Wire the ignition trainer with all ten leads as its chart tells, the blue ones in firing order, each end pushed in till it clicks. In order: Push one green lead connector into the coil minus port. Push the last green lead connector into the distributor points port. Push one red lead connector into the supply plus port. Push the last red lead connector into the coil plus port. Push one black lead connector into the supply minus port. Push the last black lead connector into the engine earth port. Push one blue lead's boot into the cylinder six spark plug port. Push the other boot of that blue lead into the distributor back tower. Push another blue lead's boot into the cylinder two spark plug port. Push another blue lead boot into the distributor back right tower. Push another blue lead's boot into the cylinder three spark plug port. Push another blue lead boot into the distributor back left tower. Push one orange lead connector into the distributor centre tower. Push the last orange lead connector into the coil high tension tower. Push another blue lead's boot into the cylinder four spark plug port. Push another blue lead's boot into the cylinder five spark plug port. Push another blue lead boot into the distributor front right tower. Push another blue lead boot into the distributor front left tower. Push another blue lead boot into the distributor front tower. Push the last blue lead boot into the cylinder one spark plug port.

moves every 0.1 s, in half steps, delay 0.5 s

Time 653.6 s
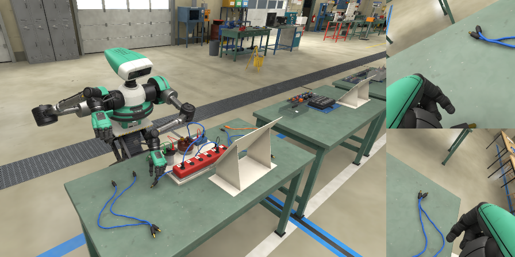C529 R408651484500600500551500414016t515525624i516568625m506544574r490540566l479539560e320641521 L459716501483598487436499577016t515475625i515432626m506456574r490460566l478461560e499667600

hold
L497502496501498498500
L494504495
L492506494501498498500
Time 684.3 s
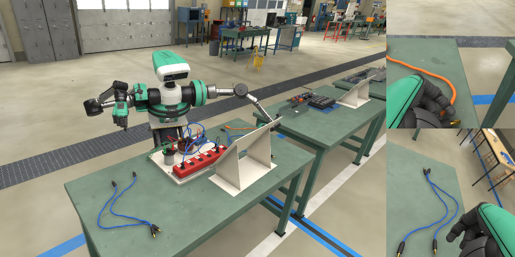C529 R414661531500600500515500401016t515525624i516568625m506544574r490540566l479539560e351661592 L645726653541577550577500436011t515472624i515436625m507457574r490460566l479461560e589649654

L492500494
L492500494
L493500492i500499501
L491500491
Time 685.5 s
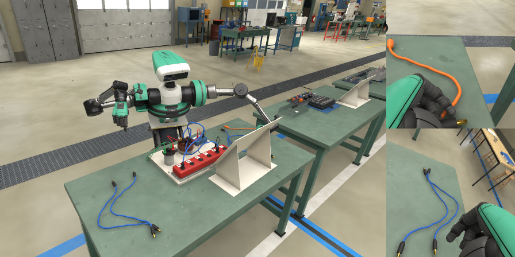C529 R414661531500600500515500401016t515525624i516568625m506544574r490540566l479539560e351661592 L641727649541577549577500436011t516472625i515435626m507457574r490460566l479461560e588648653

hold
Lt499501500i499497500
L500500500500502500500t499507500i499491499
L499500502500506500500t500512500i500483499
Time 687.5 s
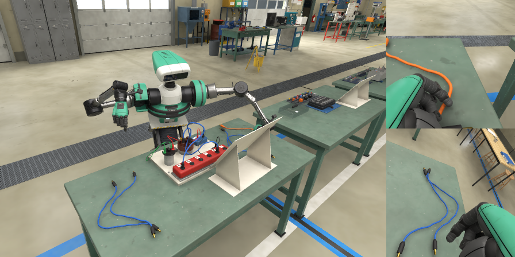C529 R414661531500600500515500401016t515525624i516568625m506544574r490540566l479539560e351661592 L637727649543577547574500432031t515484625i516420625m506457574r490460566l479461560e589646656

Lt500495500i500505500
Lt500495500
Lt500498500
Lt500487497i501514497m500500499r500500499l500500499
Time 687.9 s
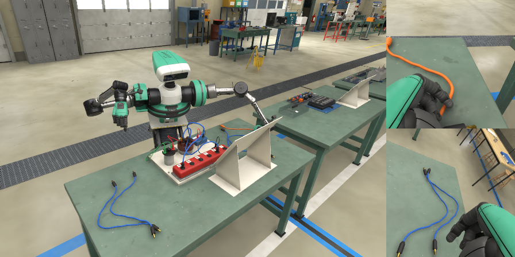C529 R414661531500600500515500401016t515525624i516568625m506544574r490540566l479539560e351661592 L637727647543577548573501432027t515482625i516424626m506457574r490460566l479461560e588646655

Lt499498500i500501500m499500500r499500500l501500500
L498500499
L498498495500498500500m500500501r500500501
L498498490
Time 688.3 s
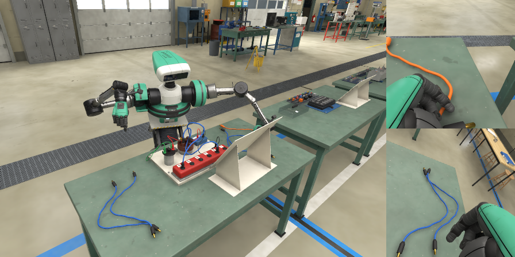C529 R414661531500600500515500401016t515525624i516568625m506544574r490540566l479539560e351661592 L637727647543577548573501432019t516477625i515431626m506457574r490460566l479461560e589646656

L499500488500496500500
L500500487498496499500
L500500491
L499502497
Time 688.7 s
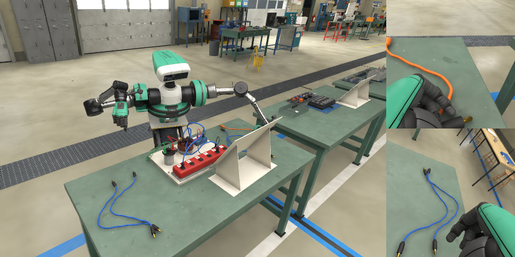C529 R414661531500600500515500401016t515525624i516568625m506544574r490540566l479539560e351661592 L637727647543577548574501432013t516473624i516433625m506457574r490460566l479461559e589646655

L500504500
L500500500
hold
Lt499501499
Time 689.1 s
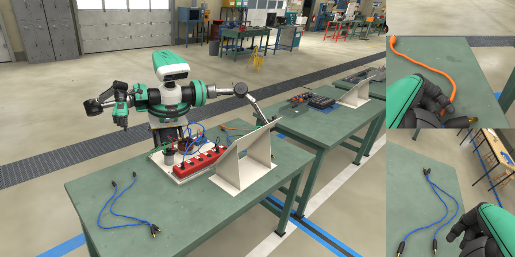C529 R414661531500600500515500401016t515525624i516568625m506544574r490540566l479539560e351661592 L636727645542577548575500434015t515474625i515432626m506457574r490460566l479461560e588646653

Lt499501499
hold
hold
L503500499t499500500
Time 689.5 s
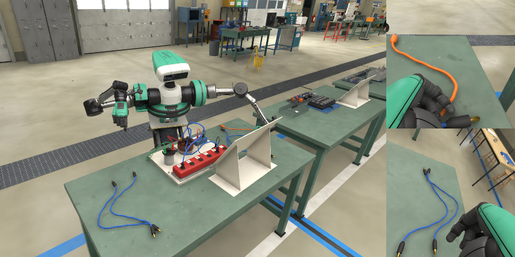C529 R414661531500600500515500401016t515525624i516568625m506544574r490540566l479539560e351661592 L636727644543577548575500434015t516474625i516432626m506457574r490460566l479461560e588646653

L504500500t499499501i499504500
L503500499t500497501i500506500
Lt500497501i500506500
L500502500t500495500i501507500
Lt500494500i501506500
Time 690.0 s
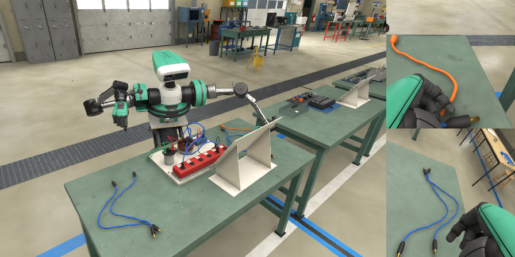C529 R414661531500600500515500401016t515525624i516568625m506544574r490540566l479539560e351661592 L637727644542577548575500434016t515475624i516432626m506457574r490460566l479461560e588647653

Lt499494500i501507500
Lt499494500i501507500
Lt499492497i501509497m500500499r500500499l500500499
Lt500484494i502516493m500500497r500500497l500500498
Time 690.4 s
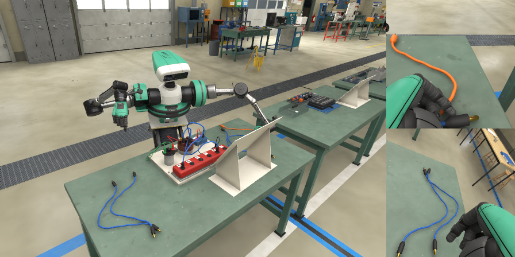C529 R414661531500600500515500401016t515525624i516568625m506544574r490540566l479539560e351661592 L637727644543577548575500434010t516472625i516439626m506457574r490460566l479461560e588647652

Lt501477491i504522489l500500497
Lt501479493i504518492m500500497r500500497
Lt501482494i503516493m500500497r500500497l501500497
Lt501481493i503518492m500500497r500500497
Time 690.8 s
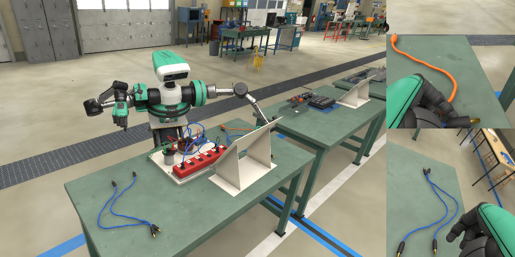C529 R414661531500600500515500401016t515525624i516568625m506544574r490540566l479539560e351661592 L637727644543577548575500434005t516469625i516443627m506457574r490460566l479461560e588647652

Lt500486496i499513495m500500497r500500497l501499498
Lt500489497i500510496m500500497r500500497l500500498
Ll500500498
Lt499493498i500506498m500500501r499500500l501500500
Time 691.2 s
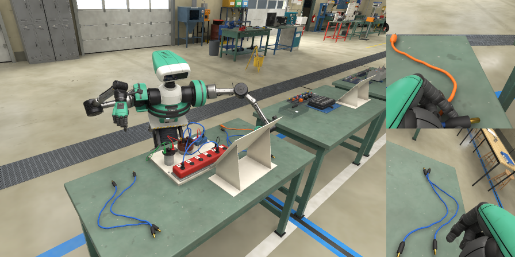C529 R414661531500600500515500401016t515525624i516568625m506544574r490540566l479539560e351661592 L637727644543577548575500434004t516469624i519444626m506457570r490460562l479461556e588647652

Lt499500499i499497499m500500505r500500504l500500503
Lt499505500i499491500
Li499490500m500500502r500501503
Lt499506500i499492500m500500502r500500502l500500502
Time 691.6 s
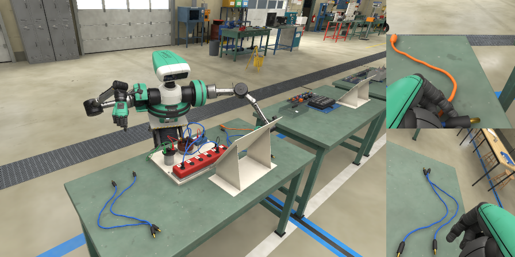C529 R414661531500600500515500401016t515525624i516568625m506544574r490540566l479539560e351661592 L637727644542577548575500434004t516469624i517443626m506456567r491460559l479461553e588647652

Lt498505501i499497500m500500502r500500502
Ll500500502
Lm500500502r500500502l500500502
hold
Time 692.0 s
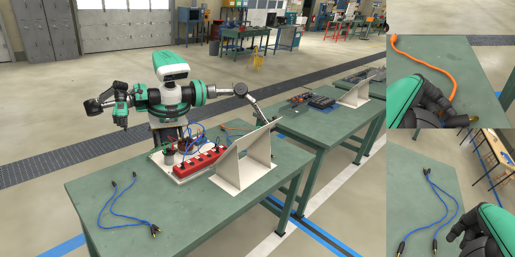C529 R414661531500600500515500401016t515525624i516568625m506544574r490540566l479539560e351661592 L637727644542577548575500434010t516471624i516435625m506457571r490460563l479461556e588647652

Lr500499501
Lt498502500
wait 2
L502500501499504497500i500501500
L500500500495508496500
Lt498501500
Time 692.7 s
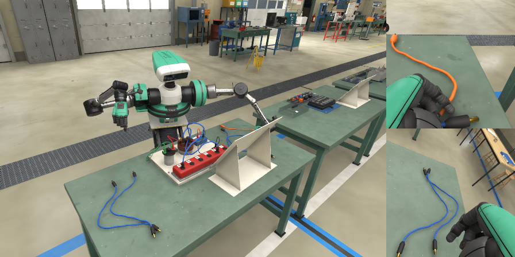C529 R414661531500600500515500401016t515525624i516568625m506544574r490540566l479539560e351661592 L637727644543577548575500434015t516474625i515432625m507457574r491460566l478461559e588647652

L500502500498502499500
Lt501499500
Lt501494500i500505500
hold
Lt500494500i500506500
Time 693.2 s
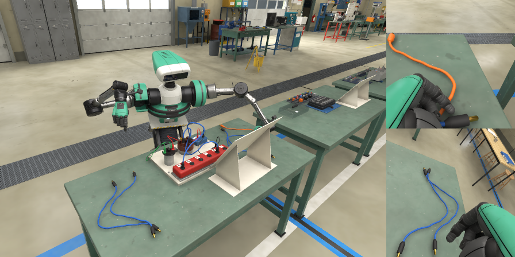C529 R414661531500600500515500401016t515525624i516568625m506544574r490540566l479539560e351661592 L637727644546577545573497432016t514475625i515433625m507457574r491460566l478461559e588645655

Lt500495500i500506500
Lt500495500i500506500
Lt500495500i500506500
Lt500496498i500505498
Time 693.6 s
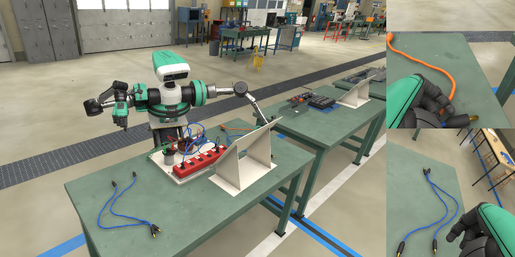C529 R414661531500600500515500401016t515525624i516568625m506544574r490540566l479539560e351661592 L637727644546577545573497431010t515471625i515435626m507457574r491460566l478461559e588645655

Lt501488496i502513495m500500498r499500498l500500498
Lt502480492i504520491m500500497r500500497l501500497
Lt502478492i504521492
Lm500500497r500500497l501499497
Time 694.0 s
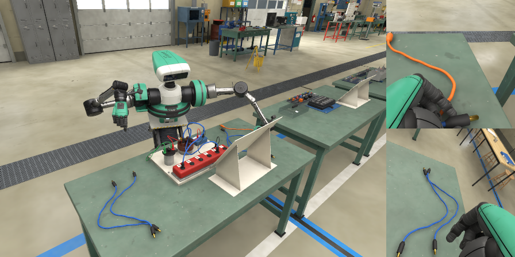C529 R414661531501600500515500401016t515525624i516568625m506544574r490540566l479539560e351661592 L637727644546577545573497431005t515467625i515439626m507457574r491460566l478461559e588645655

Lt501485495i501515494m500500497r500500497
Lt501487496i499513495m500500497l500500498
Lt501489497i499511496m500500497r500500497l500500498
Lt501490497i501510497m500500497l500500498
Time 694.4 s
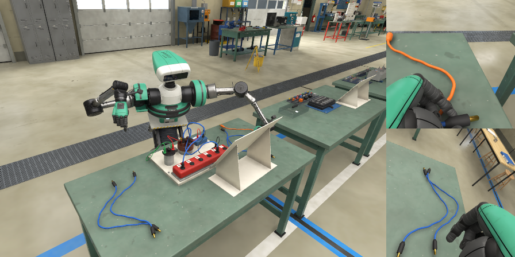C529 R414661531500600500515500401016t515525624i516568625m506544574r490540566l479539560e351661592 L637727644546577545573497431002t515466624i517441625m507457572r490460563l479461557e588645655

Lt501489497i502511497m500500497r500499497l500499498
Lt501484495i502515495m500500497l500499498
L500498500t502482494i503518493m500500497
L500492500t502480493i503520492m500499498r499499498l500499499
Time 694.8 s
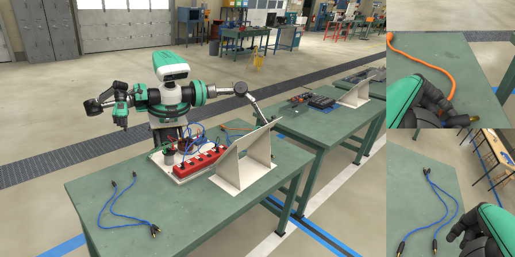C529 R414661531500600500515500401016t515525624i516568625m506544574r490540566l479539560e351661592 L637727644546577545573497431003t515467624i516441625m507456568r490460560l479460554e588645655

L502486501t502482494i503517493m500499498l500499499
L500482500t502489497i502510496
L499478502r500498499
L499480502
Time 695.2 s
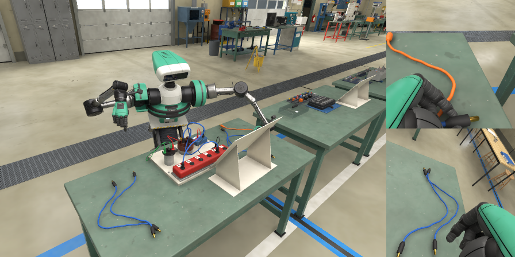C529 R414661531500600500515500401016t515525624i516568625m506544574r490540566l479539560e351661592 L637727644546577545573497431003t515467624i516442626m507456565r491459557l479459552e588645655

Lt501489497
hold
hold
hold
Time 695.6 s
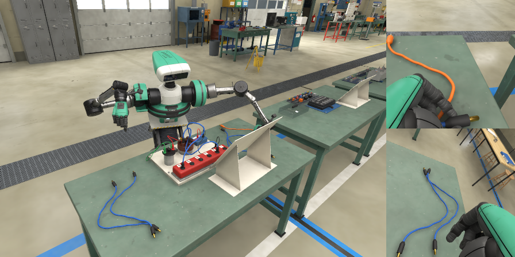C529 R414661531500600500515500401016t515525624i516568625m506544574r490540566l479539560e351661592 L637723644546577545573497431004t515467624i516441625m507455563r490458556l478458551e588644657

L500498500t501491497i501509497
L500496500t501492498i501507498r500500501
L500496500t501493498m500500501r500501501l501501501
Lt501494499i501506499m500500502r500501502l501501502
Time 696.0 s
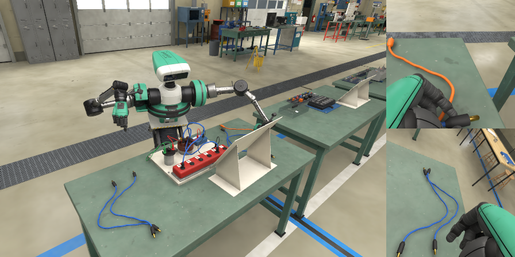C529 R414661531500600500515500401016t515525624i516568625m506544574r490540566l479539560e351661592 L637722644546577545573497431004t515467624i516441625m507455563r490457556l478458551e588643657

Li500505499m500501503r500501502
Lt500495499m500501503r500501503l500501502
Lt501493498i501508498m500500503l500501502
L500498500t501488496i502513495
L500496500t502482494i503519493m500500499r500500499l500499499
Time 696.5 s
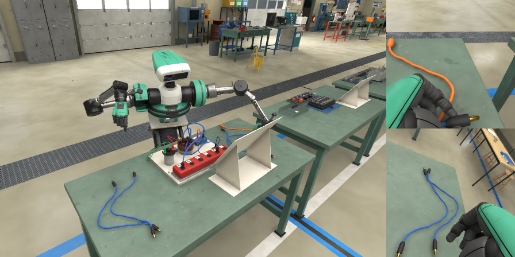C529 R414661531500600500515500401016t515525624i516568625m506544574r490540566l479539560e351661592 L637722644546577545573497431004t515467624i516441626m507455563r490457556l478458551e588643657

L500494500t502482494m500500497r500499498
L500494500r500499497l500499498
Lt502481493m500499498l500499498
Lm500499498
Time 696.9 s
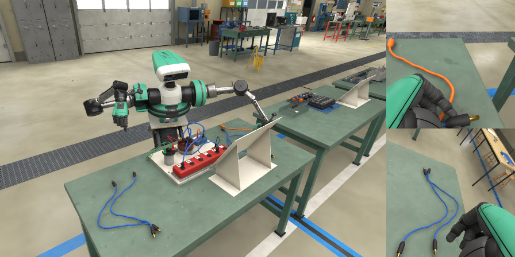C529 R414661531500600500515500401016t515525624i516568625m506544574r490540566l479539560e351661592 L637722644546577545573497431004t515467625i516440626m507456566r490458559l478460554e588643657

hold
hold
L505474504500502500500
L508444506500504500500e497476521
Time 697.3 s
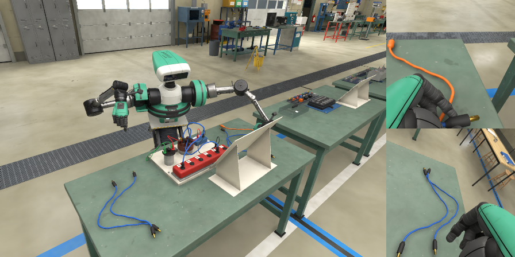C529 R414661531500600500515500401016t515525624i516568625m506544574r490540566l479539560e351661592 L637721644546577545573497431003t515467624i516442626m507456564r490458557l478459552e588643658

L510416502501508498500e486448516
L511400496504514497500t502478492i504522491r499499499e476428500
L508392488504520495500t503475490i505525488e468420494
L504394482507526494500t504471488i506528486e467428500
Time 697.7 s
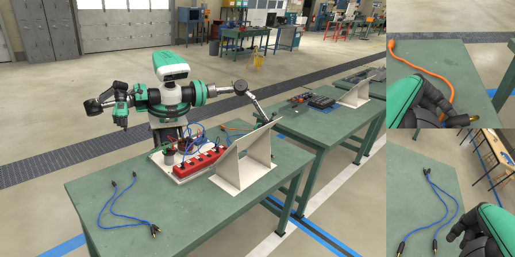C529 R414661531500600500515500401016t515525624i516568625m506544574r490540566l479539560e351661592 L637720644546577545573497431003t515466624i516441626m507455563r490458557l478458551e588642659

L500402476509534491500t504468485i506531483e468438507
L498410472509540486500t505465483i507534482e466440511
L493422472509542485500t503471488i505527487e463444513
L491428472509544482500t502479493i503520492m500500499r500499499l500500499e464450521
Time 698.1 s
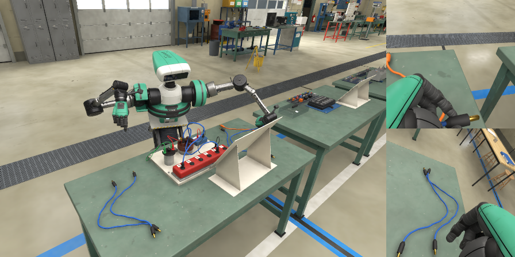C529 R414661531500600500514500401016t515525624i516568625m506544574r490540566l479539560e351661592 L640702644550576541567496426003t515466624i516441626m507455563r490457556l478458551e584629660

L490436473508544479500t502482494i503517493r500500499e469462532
L491438476507546477500
L491444481505546476500l501500500e468470545
L491446482503544475500e476482555
